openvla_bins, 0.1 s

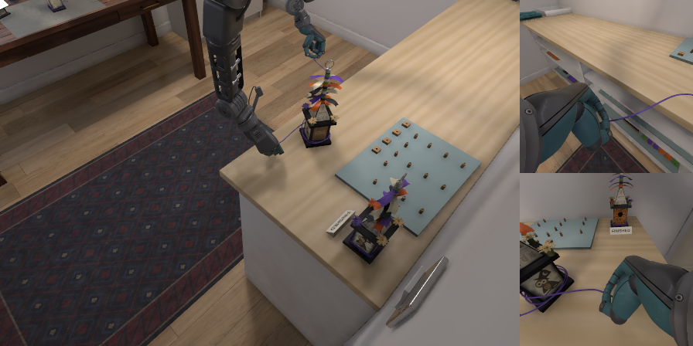R 59 -85 1060, 40 21 89, 48 78 -40, 0, tips 18 39 106, 20 49 107, 7 45 63, -11 43 56. L 220 -468 1349, -8 93 36, -95 4 -32, 0, tips 17 -39 106, 20 -48 107, 7 -45 63, -10 -43 56. Base. Camera 1612, 1 -62 -79

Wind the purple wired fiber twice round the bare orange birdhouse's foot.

128 128 128 128 128 127 0 128 128 128 128 128 128 128 128 128 128 128 128 119 131 124 134 107 121 0 128 128 128 128 128 128 128 128 128 128 128 128 128 128 128
